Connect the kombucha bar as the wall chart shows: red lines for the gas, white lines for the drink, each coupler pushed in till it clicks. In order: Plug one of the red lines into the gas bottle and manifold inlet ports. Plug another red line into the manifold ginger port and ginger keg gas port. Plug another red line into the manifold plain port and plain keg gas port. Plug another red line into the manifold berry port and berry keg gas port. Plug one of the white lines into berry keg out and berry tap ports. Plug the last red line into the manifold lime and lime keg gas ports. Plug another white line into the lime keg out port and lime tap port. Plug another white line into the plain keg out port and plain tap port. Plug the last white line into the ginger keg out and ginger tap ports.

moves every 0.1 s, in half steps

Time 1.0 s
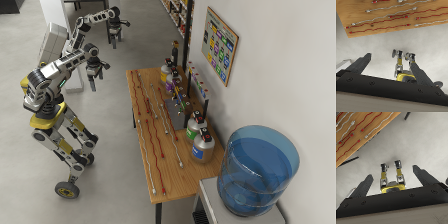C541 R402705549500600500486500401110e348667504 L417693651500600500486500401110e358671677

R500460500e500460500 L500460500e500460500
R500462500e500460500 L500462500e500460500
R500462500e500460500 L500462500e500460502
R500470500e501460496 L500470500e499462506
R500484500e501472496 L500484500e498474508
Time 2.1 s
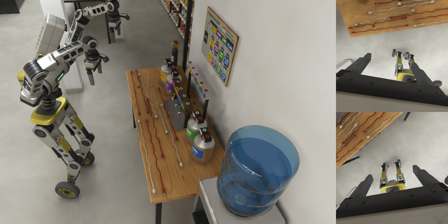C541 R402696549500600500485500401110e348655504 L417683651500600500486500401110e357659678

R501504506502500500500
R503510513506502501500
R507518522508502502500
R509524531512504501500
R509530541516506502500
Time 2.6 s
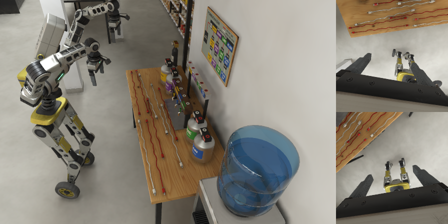C541 R404699554499600506484506402110e350656504 L417683651500600500486500401110e357659678

R507536549519508505500e518510504
R507542557521508507500e521512507
R507546567525512508500e526518504
R505548575528516511500e528520502
R500550580532518514500e530524503
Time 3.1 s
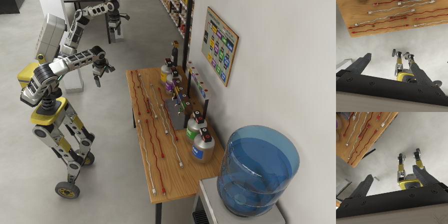C541 R405712573493595531470527409110e357661505 L417683651500600500486500401110e357659678

R496550585533522516500e533528501
R496550589534526520500e534532502
R493548593537530525500e536534502
R490544594538534529500e536538502
R489542592537538533500
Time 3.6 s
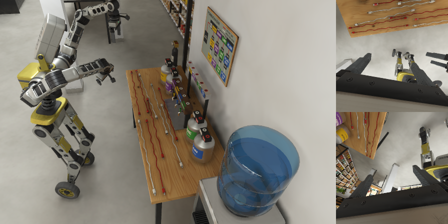C541 R403726598486577563439543434110e367669507 L417683651500600500486500401110e357659678

R489540590536544537500
R491538584535548543500
R492538576532550547500
R496540569529554552500
R498544559526556555500
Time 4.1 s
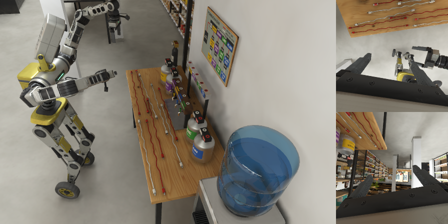C541 R401737619495549587403520483110e377683509 L417683651500600500486500401110e357659678

R499550549523558559500
R498556536519560560500
R495566523512560562500
R495572513508562563500
R505568503508566563500
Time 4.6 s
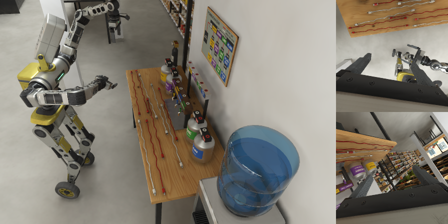C541 R400754627521542588416462539110e384700512 L417683651500600500486500401110e357659678

R531554491507576565500
R557544476509586566500
R564542462509590566500
R553548449507590565500
R534554442504586563500
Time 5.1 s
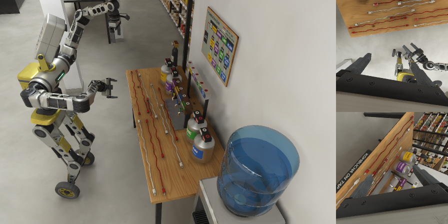C541 R414768617552561560503429570110e386714514 L417683651500600500486500401110e357659678

R515558436501584558500
R497558434497580555500
R481554434494576552500
R468550435491572547500e499534512
R459542437486566544500e498538510
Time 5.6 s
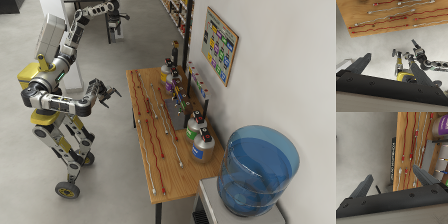C541 R410782599543588519578453541110e386723517 L417683651500600500486500401110e357659678

R453534440485558540500e497532512
R447524445482552535500e498526510
R448516451481546530500e497524512
R449510455481540528500e496524507
R452504460482536525500e496520507
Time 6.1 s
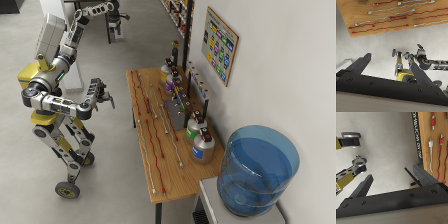C541 R395788585515598489599485504110e385731519 L417683651500600500486500401110e357659678

R457500465481530520500e497518505
R464498471481524518500e498514508
R471496475484520515500e498512508
R476494480487514511500e497512503
R481496485490510508500
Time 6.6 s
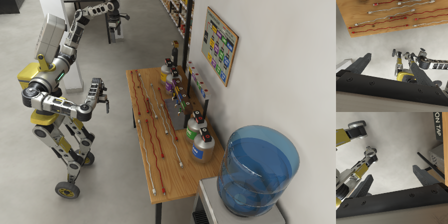C541 R387787578499597474599498487110e384735520 L417683651500600500486500401110e357659678

R488498491495506505500
R495498497497504503500
hold
R500500500
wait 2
B501500502
